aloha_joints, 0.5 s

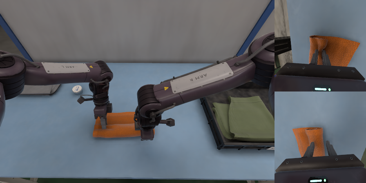R joints 100 15 -120 113 -61 -13 92, 405 -33 62, 20 2 -98, -98 -5 -20, 40. L joints 93 21 -124 74 -74 33 53, 444 161 38, -44 -2 -90, 90 4 -44, 13. Torso joints 758. Base. Head 0 49. Camera 135 0 646, 66 0 -76, 0 -100 0
[1.620, 0.358, -2.170, 1.299, -1.291, 0.572, 0.919, 0.12, 1.748, 0.265, -2.094, 1.966, -1.067, -0.226, 1.598, 0.36, 0.758, 0.000, 0.000, 0.000, 0.001, 0.851]

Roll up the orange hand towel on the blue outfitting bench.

[1.620, 0.361, -2.168, 1.299, -1.293, 0.574, 0.924, 0.10, 1.712, 0.215, -2.154, 1.964, -1.031, -0.375, 1.643, 0.36, 0.758, 0.000, 0.000, 0.000, 0.002, 0.851]
